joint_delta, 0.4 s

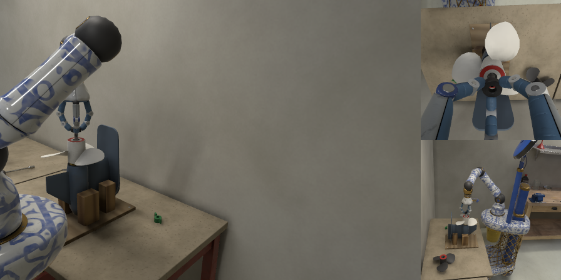R joints 15 45 91 106 -46 80 11, 342 293 342, 0 0 -100, 24 97 0, 26, tips 0 -19 147, 19 12 146, -19 12 146. Torso joints 528. Base. Camera 35 -729 635, 63 72 -29, 77 -63 9

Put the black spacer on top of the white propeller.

R493509476522484469509485t500507497i490494496m509496496 B500500500
